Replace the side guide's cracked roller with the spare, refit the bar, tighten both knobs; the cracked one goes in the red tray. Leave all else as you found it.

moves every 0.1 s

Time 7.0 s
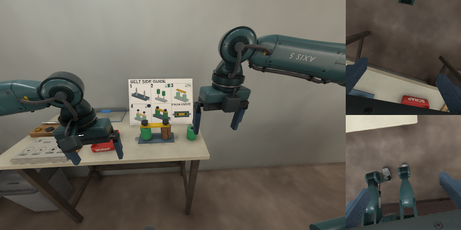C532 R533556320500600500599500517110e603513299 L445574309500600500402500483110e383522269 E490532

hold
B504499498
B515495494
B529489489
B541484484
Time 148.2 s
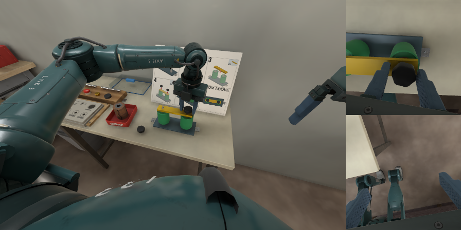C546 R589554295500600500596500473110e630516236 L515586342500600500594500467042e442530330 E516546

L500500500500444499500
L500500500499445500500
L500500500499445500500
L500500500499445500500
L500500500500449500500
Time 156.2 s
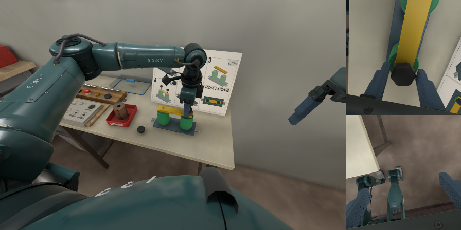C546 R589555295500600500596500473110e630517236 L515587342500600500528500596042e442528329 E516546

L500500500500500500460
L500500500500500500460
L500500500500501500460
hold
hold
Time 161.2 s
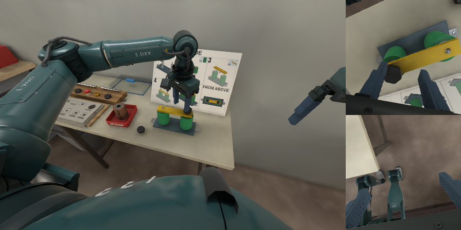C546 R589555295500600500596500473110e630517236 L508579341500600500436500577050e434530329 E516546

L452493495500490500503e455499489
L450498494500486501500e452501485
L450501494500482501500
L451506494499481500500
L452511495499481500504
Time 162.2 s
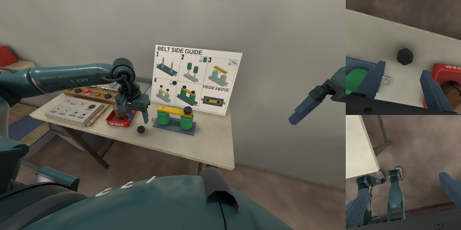C546 R589555295500600500596500473110e630517236 L463597336500600499402500520057e394538309 E516546

L497523499500481500500
L500511500500479500500
L500504501500476500500
L500500500500464500500e499496500
L500500500500452500500
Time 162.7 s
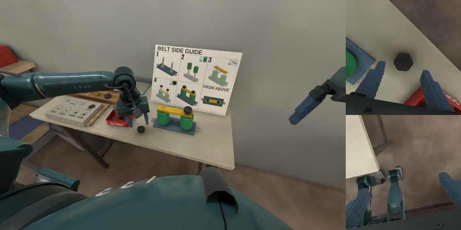C546 R589554295500600500596500473110e630517236 L463601336500600500406500467057e394539309 E516546

L500499500500446500500
L500500500500445500500
L500500500500445500500
L501500500500445499500
L500500500499444499500e501500500
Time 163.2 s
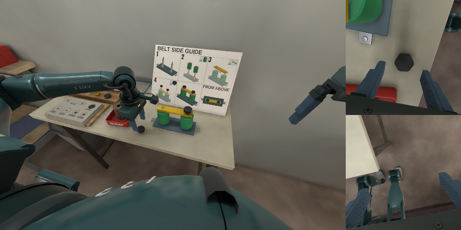C546 R589554295500600500596500473110e630517236 L463601336500600500481500402057e394540309 E516546

L500500500499444500500
L500500500500445500500
L500500500500445500500
L500500500500444500500e499498500
L500500500500444500500
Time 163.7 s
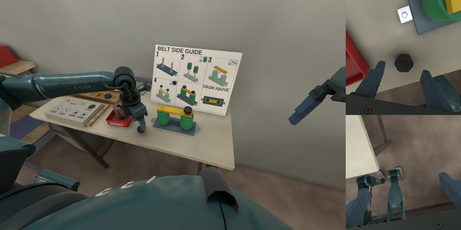C546 R589554295500600500596500473110e630517236 L463601336500600500575500434057e394540309 E516546

L500500500500445500500
L500500499499445500500
L500500500499445499500
L500500500500445500500
L500500500500444500500e500499500
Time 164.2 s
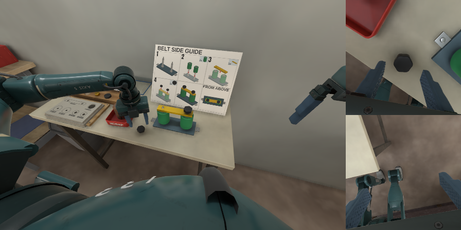C546 R589554295500600500596500473110e630517236 L463601336500600500595500531057e394541309 E516546

L500500500500447500500
L500500500500458500500
L500500500499472500500
L500500500500486500500
L500500500500495500500
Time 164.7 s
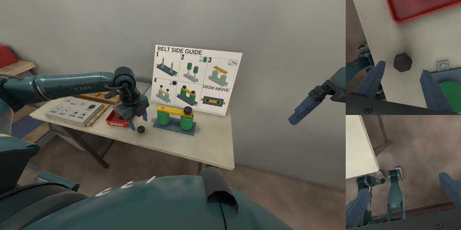C546 R589555295500600500596500473110e630517236 L463601336500600500563500578057e394542309 E516546

hold
hold
L500507500500501500496
L500514500500501500488
L500519499500500500500
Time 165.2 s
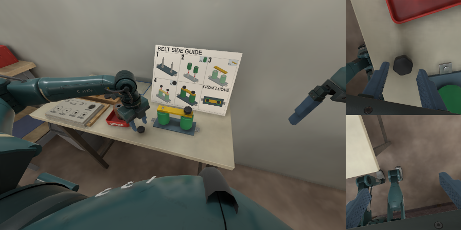C546 R589555295500600500596500473110e630517236 L463605336500600500563500577045e394543309 E516546

L500520499
L500517500
L500512500
L500507500
hold
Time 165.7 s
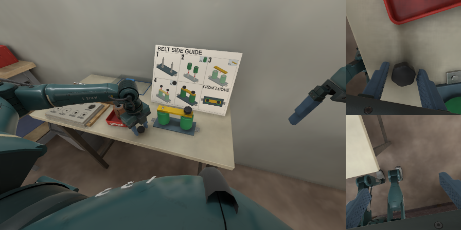C546 R589555295500600500596500473110e630517236 L463612336500600500563500578045e394546309 E516546

hold
L500499500500500500460
L500499500500500500460
L500500500500500500460
L500500500
hold
L500500500500500500461
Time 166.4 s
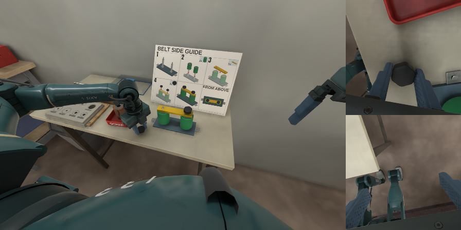C546 R589555295500600500596500473110e630517236 L463612336500600500563500578034e394545309 E516546

hold
hold
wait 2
L500489500
L501477500e498490500
L502463501500496500500e499486501
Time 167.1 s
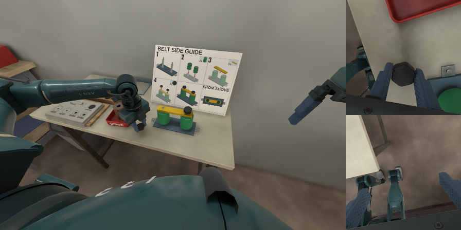C546 R589555295500600500596500473110e630517236 L463605336500600500562500578034e394544309 E516546

L504454502500491500500e501482503
L509450505500487500500e508484508
L515451508499484500500e515485514
L526460514499483500500e527486521
L536473519500483500500e537489526
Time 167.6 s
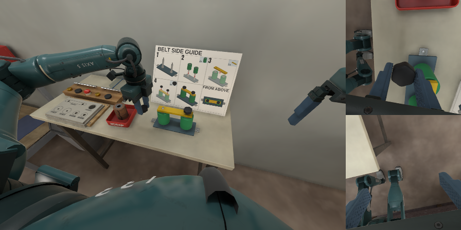C546 R589555295500600500596500473110e631517236 L472581341500600500539500592034e401535315 E516546

L543489522500483500500e542492526
L543501522500483500500e543498523
L531510517500485500500
L517514510501489499500
L506511504501494499500
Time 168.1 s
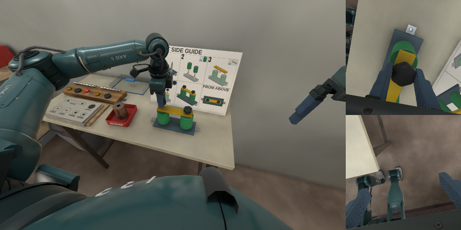C546 R589554295500600500596500473110e630517236 L488583349500600500514500599034e418534324 E516546

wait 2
L500500500
hold
L500503500
L501505500
L500506500
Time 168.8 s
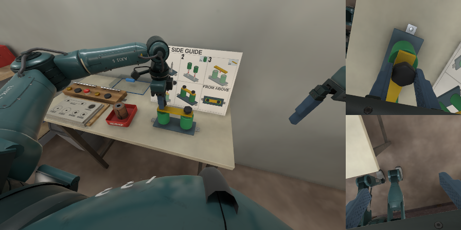C546 R589554295500600500596500473110e630517236 L489584349500600500513500599034e419535325 E516546

L500505500
L500503500
L500502500500502501500
L500502500500513501500
L500502500500526500500
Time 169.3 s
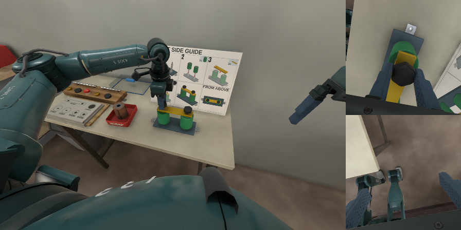C546 R589554295500600500596500473110e630517236 L489585349500600500521500598034e419536325 E516546

L500502500500540500500
L500502500500550500500
L500502501500555500500
L500502501501556500500
L500502501501556500500e500499501
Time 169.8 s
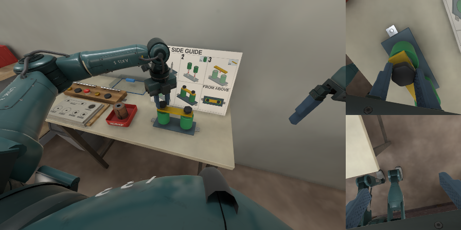C546 R589554295500600500596500473110e630517237 L489585349500600500589500545034e419536325 E516546

L500502501501556500500
L500502501501556500500
L500502501501556500500
L500502501500557500500
L500502501501557500500
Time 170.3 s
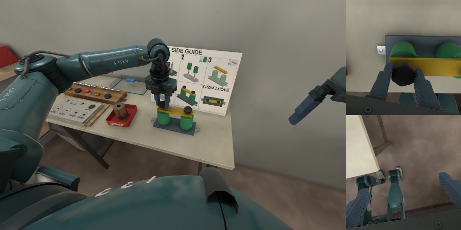C546 R589555295500600500596500473110e630517236 L489586349500600499584500445034e419537325 E516546

L500502501501556500500e499498500
L500502501501556500500
L500502501501556500500
L500502500501556500500
L500502500501556500500
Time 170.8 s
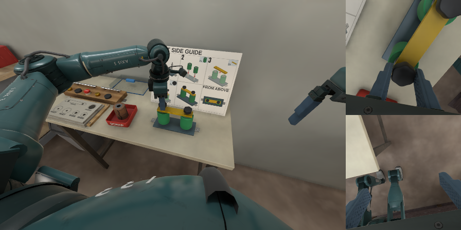C546 R589555295500600500596500473110e630517236 L489586349500600499495499400034e419537325 E516546

L501502500501556500500
L501502500501556500500
L500502500501557500500
L500502500501557499500e498498500
L500501500501556499500
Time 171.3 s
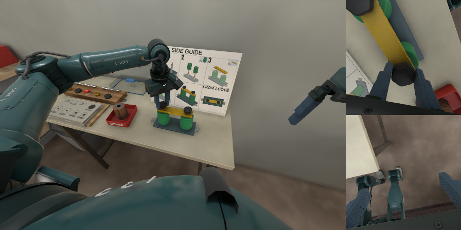C546 R589555295500600500596500473110e630517236 L489586349499600499411499454034e419536325 E516546

L500500500501556499500
L500500500501556499500
L500499500500556499500
L500499500500554499500
L500498500500545499500
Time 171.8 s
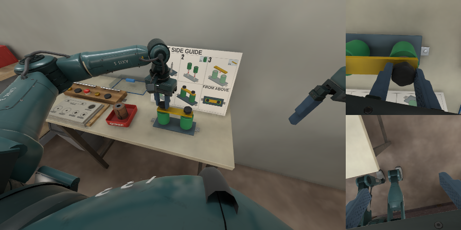C546 R589554295500600500596500473110e630517236 L489586349500600500416500554034e419537325 E516546

L500498500500533499500
L500497500500518499500
hold
L500497500500501500500
hold
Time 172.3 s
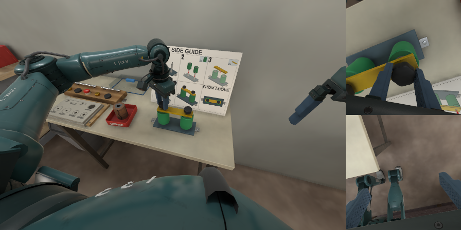C546 R589554295500600500596500473110e630517236 L489586349500600500436500577034e419537325 E516546

L500500500
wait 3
L500500500500500500510
L500500500500500500508
hold
hold
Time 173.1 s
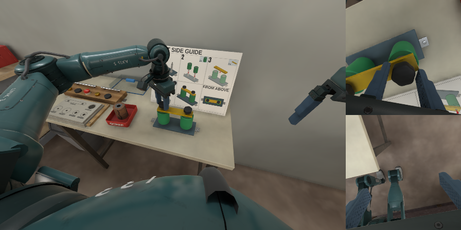C546 R589555295500600500596500473110e630517236 L489586349500600500436500577042e419537325 E516546

L500500499500499500500
L500499500500485500500
L500498500499468500500
L500499500499455500500
L500500500500448500500
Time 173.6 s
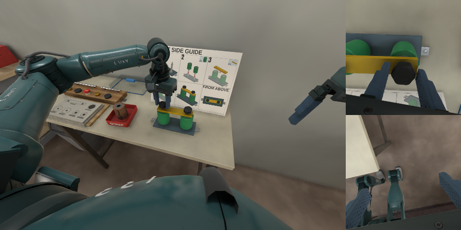C546 R589555295500600500596500473110e630517236 L489585349500600500407500535042e419537325 E516546

L500500500500445500500
L500500500500445500500
L500501500500445500500
L500501500500445499500e499497500
L500500500500445499500
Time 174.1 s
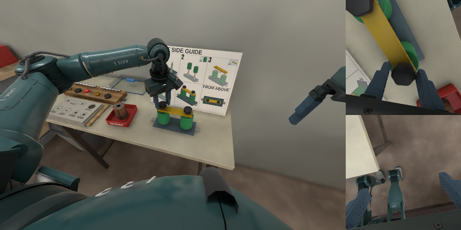C546 R589554295500600500596500473110e630517236 L489585349500600500422500438042e419537325 E516546

L500500500499444500500
L500500500499444500500
L500500500500445500500
L500500500500445500500
L500501500500445500500
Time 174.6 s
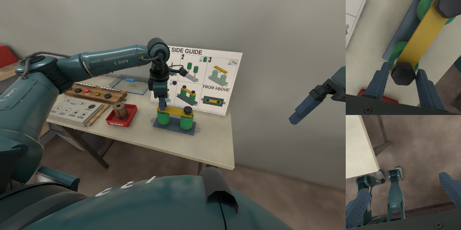C546 R589554295500600500596500473110e630517236 L489585349500600500515500401042e419537325 E516546

L500501500500444500500
L500500500500444499500
L500500500500445499500e499496500
L500501500500445500500
L500500500499445500500
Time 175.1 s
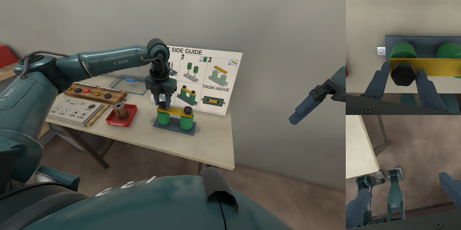C546 R589554295500600500596500473110e630517236 L489586349500600500593500463042e419537325 E516546

L500500500499445500500
L500500500500444500500
L500501500500444500500
L500501500500445500500
L500500500499445500500
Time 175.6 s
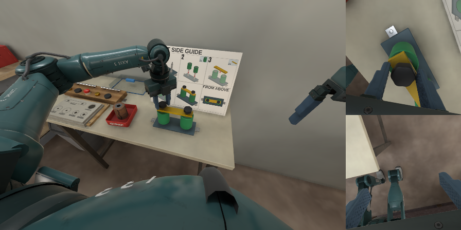C546 R589554295500600500596500473110e630517236 L489586349500600500585500553042e419537325 E516546

L500500500499449500500
L500500500500455500500
L500500500500471500500
L500500500500489500500
L500500500500498500500
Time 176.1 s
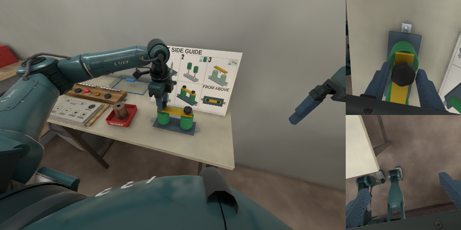C546 R589554295500600500596500473110e630517236 L489586349500600500535500594042e419538325 E516546

L500500500500500500460
L500500500500500500460
L500500500500500500460
hold
L500500500500502500500
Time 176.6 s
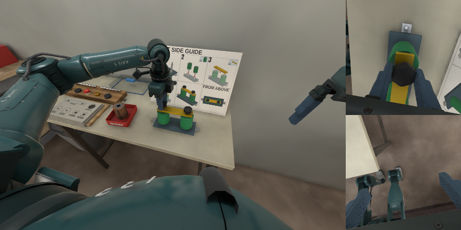C546 R589554295500600500596500473110e630517236 L489586349500600500535500594034e419538325 E516546

L500500500500515500500
L500500500500532500500e499496500
L500500500501545500500
L500500500501552500500
L500500501501555500500
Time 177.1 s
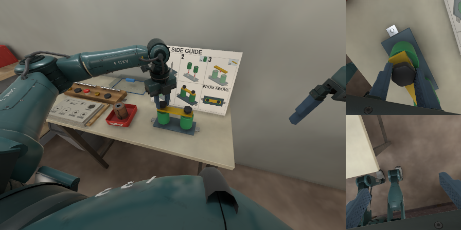C546 R589554295500600500596500473110e630517236 L489586349500600500588500547034e419537325 E516546

L500500501501555500500
L500500501501555500500
L500500501501555500500
L500500501501555500500
L500500501501556500500
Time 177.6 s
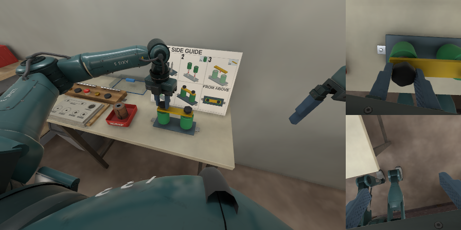C546 R589554295500600500596500473110e630517236 L489586349500600500585500448034e419537325 E516546

L500500501500556500500e499496500
L500500501500555500500
L500500500501555500500
L500500500501556500500
L500500500501556500500
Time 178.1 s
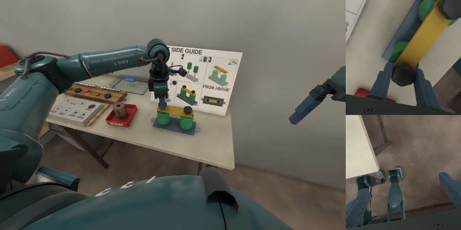C546 R589554295500600500596500473110e630517236 L489586349500600499498499400034e419537325 E516546

L501500500501556500500
L501500500501555500500
L500501500501555500500
L500501500501556499500
L500501500501556499500
